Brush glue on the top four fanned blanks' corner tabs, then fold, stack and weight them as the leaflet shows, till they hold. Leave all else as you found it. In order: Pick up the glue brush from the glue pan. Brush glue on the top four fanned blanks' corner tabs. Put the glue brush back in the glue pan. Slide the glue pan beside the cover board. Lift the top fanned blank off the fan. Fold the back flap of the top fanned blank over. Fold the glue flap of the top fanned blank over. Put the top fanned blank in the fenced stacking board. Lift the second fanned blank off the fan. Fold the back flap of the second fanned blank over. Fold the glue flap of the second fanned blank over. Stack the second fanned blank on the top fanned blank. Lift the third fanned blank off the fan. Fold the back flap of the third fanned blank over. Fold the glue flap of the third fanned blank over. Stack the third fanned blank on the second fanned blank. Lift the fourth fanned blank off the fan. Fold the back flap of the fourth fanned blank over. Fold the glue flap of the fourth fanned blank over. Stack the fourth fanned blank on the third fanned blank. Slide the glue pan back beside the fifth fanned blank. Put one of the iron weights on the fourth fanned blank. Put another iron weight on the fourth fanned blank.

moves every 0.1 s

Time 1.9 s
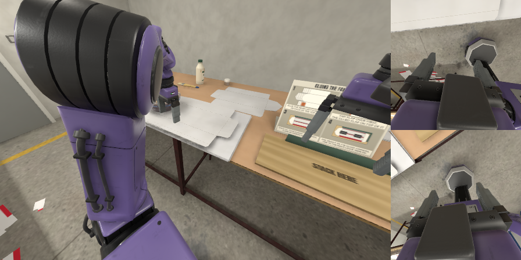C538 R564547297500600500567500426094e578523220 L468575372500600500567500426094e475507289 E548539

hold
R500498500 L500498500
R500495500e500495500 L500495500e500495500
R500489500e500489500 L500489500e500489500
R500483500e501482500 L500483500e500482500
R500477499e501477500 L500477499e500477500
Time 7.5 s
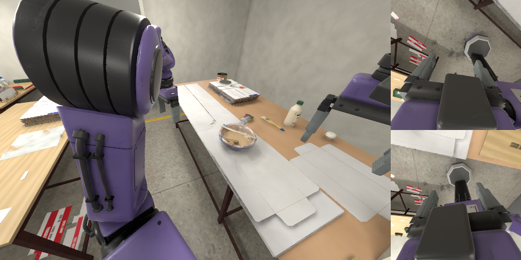C538 R563547297500600500567500426094e578523220 L467575372500600500567500426094e474507290 E548539

R499500501 B569505570
L499500501 B565504565
B558503556
B549502548
B538502539
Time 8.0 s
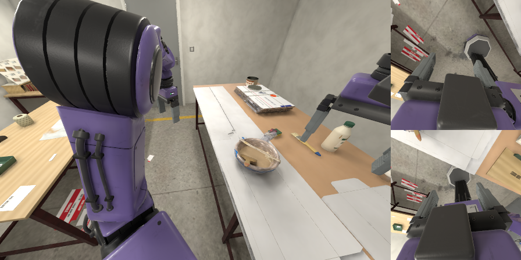C538 R563548297500600500567500426094e577523219 L467576372500600500567500426094e473507288 E548539

R497498495 B525501526
R498498495 L498498496 B512501513
L499498497
hold
hold
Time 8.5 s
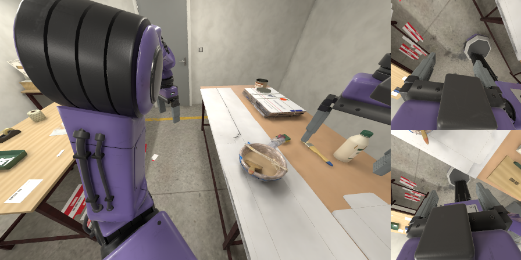C538 R564547297500600500567500426094e578523220 L468575372500600500567500426094e475507290 E548539

hold
hold
hold
hold
hold
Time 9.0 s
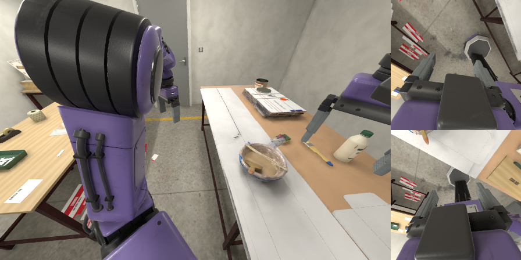C538 R564547297500600500567500426094e578523219 L468575372500600500567500426094e474507289 E548539

hold
hold
hold
hold
E488502
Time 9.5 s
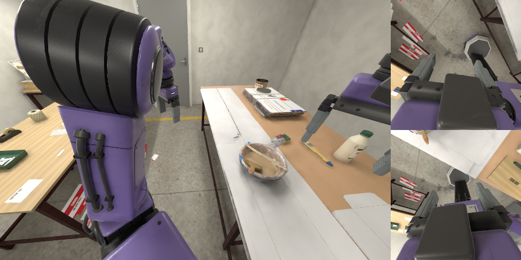C538 R564547297500600500567500426094e578523220 L468575372500600500567500426094e474507289 E548539

E463507
E429513
E394519
E367523
E350526
